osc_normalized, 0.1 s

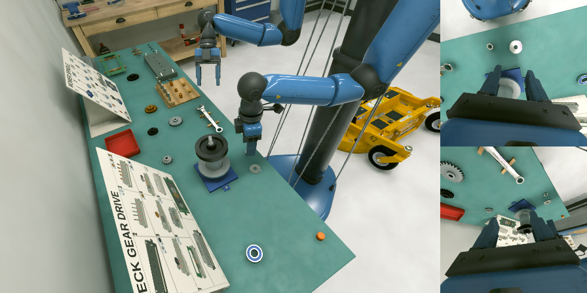R 415 -242 214, 33 47 -82, -82 57 0, 64. L 435 67 140, 0 0 -100, 39 92 0, 50. Base. Camera 722 446 673, -29 -60 -75, -86 50 -7

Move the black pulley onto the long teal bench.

[0.000, 0.000, 0.000, 0.000, 0.000, 0.000, -0.36, 0.114, -0.059, 0.095, -0.002, -0.005, -0.007, -0.06, 0.000, 0.000, 0.000]
